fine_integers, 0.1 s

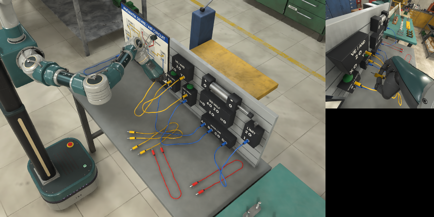R 559 -409 246, 40 8 -91, 2 -100 -8, 0, tips 18 35 106, 19 56 108, 7 45 62, -10 44 55, -22 42 50. Base. Camera -133 -1315 1277, 41 53 -74, 79 -61 0
55868,-40873,24598,-29922,-50,-6313,39,1785,3511,10620,1886,5570,10823,650,4530,6216,-1025,4355,5516,-2191,4200,5047,0,0,0

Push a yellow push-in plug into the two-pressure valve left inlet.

57980,-41230,24101,-29981,139,-6446,0,1868,4392,10157,2058,4620,10265,652,4455,6238,-1061,4321,5542,-2122,4114,5112,-3,3,-2
